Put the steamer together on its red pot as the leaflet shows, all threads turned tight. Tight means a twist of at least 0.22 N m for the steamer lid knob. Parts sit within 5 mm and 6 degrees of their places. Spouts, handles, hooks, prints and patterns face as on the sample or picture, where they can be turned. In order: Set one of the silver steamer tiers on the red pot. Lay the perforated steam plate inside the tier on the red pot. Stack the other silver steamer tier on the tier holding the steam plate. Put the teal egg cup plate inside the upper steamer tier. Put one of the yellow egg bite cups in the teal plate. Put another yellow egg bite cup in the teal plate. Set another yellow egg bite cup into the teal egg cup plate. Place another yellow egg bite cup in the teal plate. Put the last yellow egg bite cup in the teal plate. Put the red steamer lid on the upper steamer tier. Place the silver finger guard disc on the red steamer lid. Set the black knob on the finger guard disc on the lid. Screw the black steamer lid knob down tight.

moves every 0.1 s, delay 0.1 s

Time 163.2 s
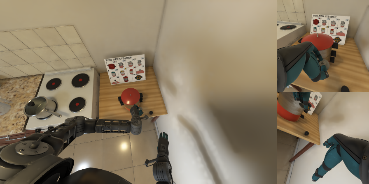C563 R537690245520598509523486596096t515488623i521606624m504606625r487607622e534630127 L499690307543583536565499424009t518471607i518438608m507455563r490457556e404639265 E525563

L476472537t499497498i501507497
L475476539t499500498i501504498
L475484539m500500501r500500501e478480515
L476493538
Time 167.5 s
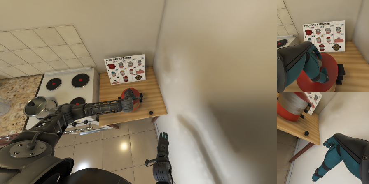C563 R537690245520598509523486596096t515488623i521606624m504606625r487607622e534630127 L488677332536590523548503412020t517478606i517429608m507456573r490459565e394627278 E525563

L515498495499509504500
L506499498
hold
hold
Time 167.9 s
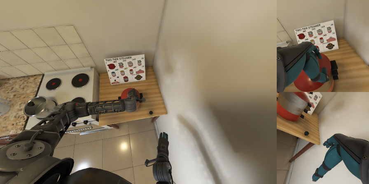C563 R537690245520598509523486596096t515488623i521606624m504606625r487607622e534630127 L494676330533593517536504407020t517478606i517429608m507457574r490459566e397627281 E525563

hold
Lt500501502i500498503m499500502
Lt501507511i500490512m499498516
Lt501519517i501477516m498485536
Lt498529513i505472511m499453545
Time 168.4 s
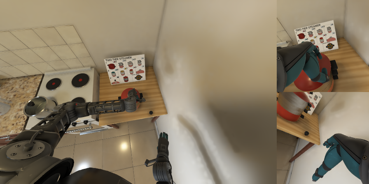C563 R537690245520598509523486596096t515488623i521606624m504606625r487607622e534630127 L494676330533593517536504407024t517480610i516425614m506457579r490459566e397627281 E525563

Lt499526505i506479503m501442532
Lt499514500i506491500m502459512
Lt499505500i503497500m502478501
Lt499503500
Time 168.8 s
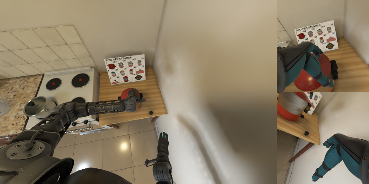C563 R537690245520598509523486596096t515488623i521606624m504606625r487607622e534630127 L494676330533593517536504407096t517510623i522395624m506402625r490459566e397627281 E525563

Lt499502500m500495500
Lt499496501i500502501m500503500
L505501499500501501500t500489501i500512501m500512500
L511504497500503502500t500487501m500512500
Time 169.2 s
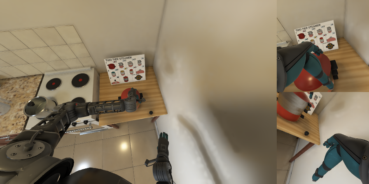C563 R537690245520598509523486596096t515488623i521606624m504606625r487607622e534630127 L494676330533593517536504407096t515512623i523395624m507394625r490459566e397627281 E525563

L523509493499507504500t500488501i500511500m500512500
L533514490499511506500i500510499m500512500
L540521487499514508500i500511500m500512500e534507506
L539528485499516509500t500499498i500512500m500512500
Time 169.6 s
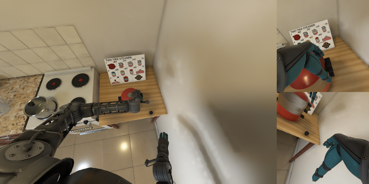C563 R537690245520598509523486596096t515488623i521606624m504606625r487607622e534630127 L503680327529595513527505404070t515496626i523411625m506411625r490459566e405629282 E525563

L533536484499517509500t500494499i500505500m500505500
L527543482498517509500t500491499i500505500m500504500
L523548482498517509500t500490500
L521549482499517509500t500498500i500504500m500504500r500500499e527505496
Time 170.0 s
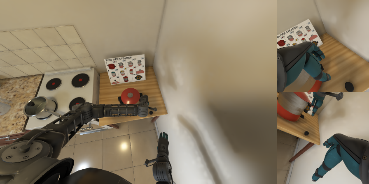C563 R537690245520598509523486596096t515488623i521606624m504606625r487607622e534630127 L517694320518598506502505400055t515490624i523421625m506421625r490459566e418633282 E525563

L520549482499517509500t500499500i501500500m500501500r500501500e529504496
L520548483499517509500t500497500i500501500m500501500e531505493
L517542484499515507500t500499500i500499500m500499500e530505491
L514534487499512506500t500498500e526503492
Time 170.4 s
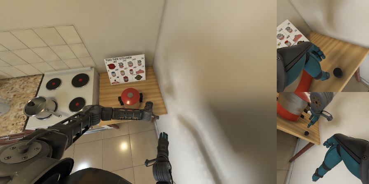C563 R537690245520598509523486596096t515488623i521606624m504606625r487607622e534630127 L525715313506600501477502403048t515486624i524423625m506424625r490460566e431635280 E525563

L508521493499507504500r500499500
L504509497
hold
hold
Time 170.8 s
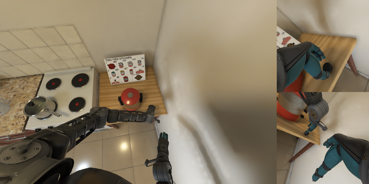C563 R537690245520598509523486596096t515488623i521606624m504606625r487607622e534630127 L529725309500600500466499406046t515484624i524423625m506423625r490460566e438636277 E525563

L500502500t500498500i500501500m500501500
L500505500t500496500i500502500m500502500
L499509500t500499500i500501500m500501500
L499512500
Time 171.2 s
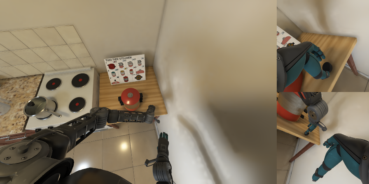C563 R537690245520598509523486596096t515488623i521606624m504606625r487607622e534630127 L529726309500600500466499406044t515483624i524424625m506424625r490459566e439636277 E525563

L500513500
L500511500
L500507500
hold
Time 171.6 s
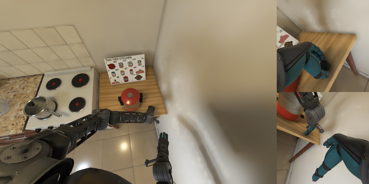C563 R537690245520598509523486596096t515488623i521606624m504606625r487607622e534630127 L529731309500600499466499406044t515483624i524424625m506424625r490459566e441637275 E525563

hold
hold
Lt500495500i500505500m500505500
hold
Li500505500m500505500
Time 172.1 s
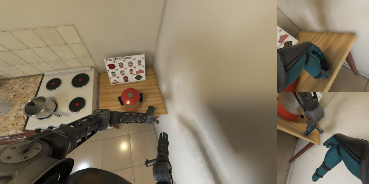C563 R537690245520598509523486596096t515488623i521606624m504606625r487607622e534630127 L529731309500600499466499406042t515482624i524425625m506425625r490459566e441637275 E525563

Lt500496500i500505500m500505500
Lt500496500i500505500m500505500
Lt500501500i500501500m500505500
Lt500497499i500501499m500501499
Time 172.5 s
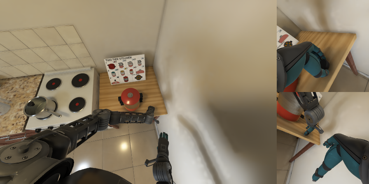C563 R537690245520598509523486596096t515488623i521606624m504606625r487607622e534630127 L529731309500600499466499406032t515478625i524431626m506431625r490459566e441637275 E525563

Lt501491498i500503499m500502499r500500498
Lt501485497i499506499m500504498r500500497
Lm500505498r500500497
L500499500i499508498m500506498r500500497
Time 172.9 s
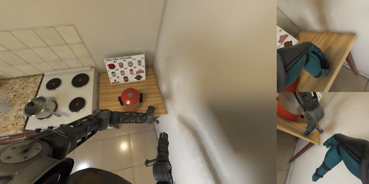C563 R537690245520598509523486596096t515488623i521606624m504606625r487607622e534630127 L529731309500600499466499406030t515476624i524431625m506432625r490459564e441637275 E525563

L499495501r500500497
L498490502500498500500r500500497
L494479505500495500500t501487497r500500497
L489468509500491500500e481495512
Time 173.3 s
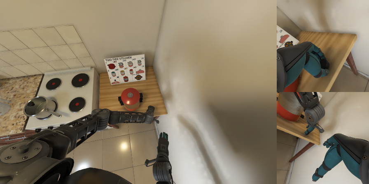C563 R537690245520598509523486596096t515488623i521606624m504606625r487607622e534630127 L528730309500600499467499406029t515476624i524432625m507432625r490459561e440637275 E525563

L483457514500487500500r500499497e476493515
L481451516500485500500e476492514
L479449516500483500500e478492512
L478449517500483500500r500499499e481492511
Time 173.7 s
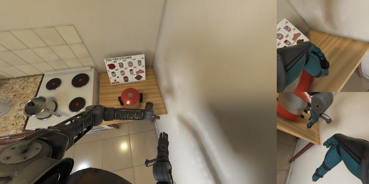C563 R537690245520598509523486596096t515488623i521606624m504606625r487607622e534630127 L522713314501600500483500401029t515476624i524432625m507433625r490458557e431634281 E525563

L478449518500483500500e484492511
L478449518500483501500e487491511
L475452517500482501500e488491510
L471457517500482500500
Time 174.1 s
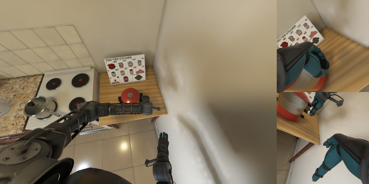C563 R537690245520598509523486596096t515488623i521606624m504606625r487607622e534630127 L513691321501600500508500400029t515476624i524432625m507433625r490458556e423631285 E525563

L463466517500482500500
L456473517500483501500
L451479517499483501500
L451483517500484500500e470490501
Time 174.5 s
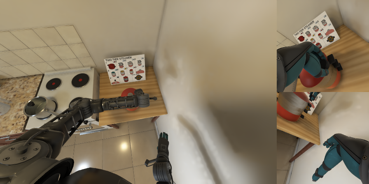C563 R537690245520598509523486596096t515488623i521606624m504606625r487607622e534630127 L498676328501600500533500406029t515476624i524432625m507433625r490458556e415628287 E525563

L457488514500486500500e474490501
L466492511500489501500
L481496507500493501500
hold
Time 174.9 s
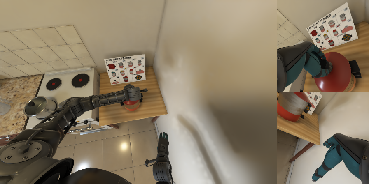C563 R537690245520598509523486596096t515488623i521606624m504606625r487607622e534630127 L480671334501600500551499414029t515476624i524432625m507433625r490458556e404624287 E525563

hold
hold
hold
L501501500
L501503500
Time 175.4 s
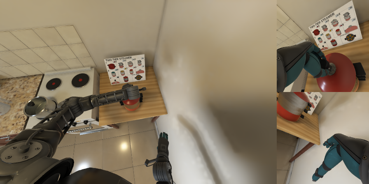C563 R537690245520598509523486596096t515488623i521606624m504606625r487607622e534630127 L478671335500600500553500415029t515476624i524432625m507433625r490458556e403624287 E525563

L501505500499500500500
L501506499
L501506499
L500506500
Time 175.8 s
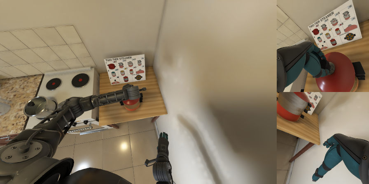C563 R537690245520598509523486596096t515488623i521606624m504606625r487607622e534630127 L478672335500600499553499415029t515476624i524432625m507433625r490458556e404625287 E525563

L499505500
L500503500
hold
hold
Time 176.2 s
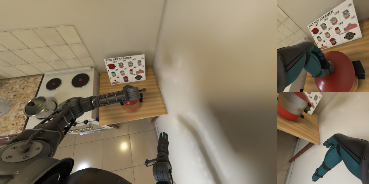C563 R537690245520598509523486596096t515488623i521606624m504606625r487607622e534630127 L478674335500600499553499415029t515476624i524432625m507433625r490458556e404625286 E525563

L500501500500507500500t502482496i499509498m499508497
L501501499500520500500t502479494i498511497m499510496
L500500499500533500500t502478494
L500500499500542500500m500510497r499499499
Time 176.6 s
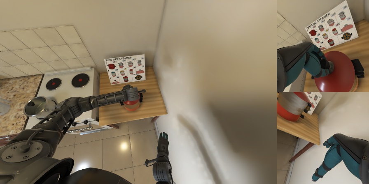C563 R537690245520598509523486596096t515488623i521606624m504606625r487607622e534630127 L479674335500600499543499410028t516476624i524432625m506433625r490458556e401624286 E525563

L499501499500546500500i499512497
L499501499500548499500
L499501498499548499500
L499502498499548500500
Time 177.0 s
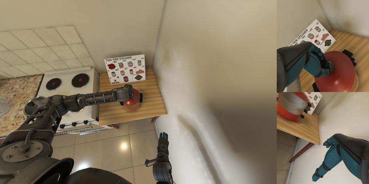C563 R537690245520598509523486596096t515488623i521606624m504606625r487607622e534630127 L479674335500600500481500402028t516476624i524432625m506433625r489457555e386614286 E525563

L499502499500548500500
L499502500499548499500
L499502500499547499500
L499501500497544498500
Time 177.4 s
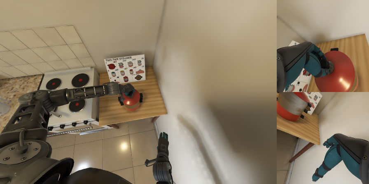C563 R537690245520598509523486596096t515488623i521606624m504606625r487607622e534630127 L479674334500600500423500436028t516475624i524432625m506433625r489457555e377603288 E525563

L499502500497543499500t500479494
L499502501500548500500
L500502501502552500500
L500502501501551500500
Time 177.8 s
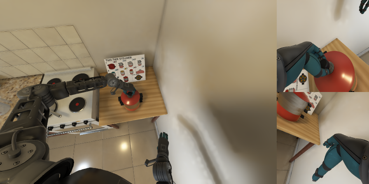C563 R537690245520598509523486596096t515488623i521606624m504606625r487607622e534630127 L478674335500600499400500496028t516476624i524432625m506433625r489457555e381599293 E525563

L501502500500549500500
L501502500500549500500
L501502500499549500500
L501502500499548501500
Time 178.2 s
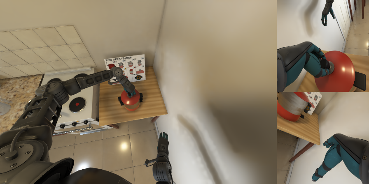C563 R537690245520598509523486596096t515488623i521606624m504606625r487607622e534630127 L479674335501600501421500562028t516476624i524432625m506433625r489457555e394604299 E525563

L501501500500548501500
L501501499500548501500
L501501499500548501500
L500501498500549501500
